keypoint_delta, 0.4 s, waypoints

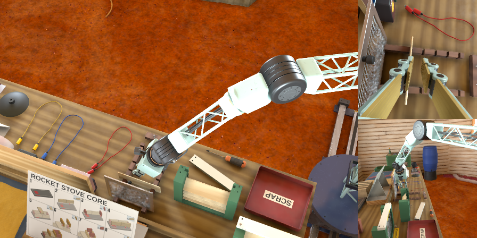R -170 1686 853, -37 90 22, 40 -6 91, 20. Base. Camera 1822, 0 84 55, 100 0 0

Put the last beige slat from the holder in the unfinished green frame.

R491533497499500483496504485 B500500500
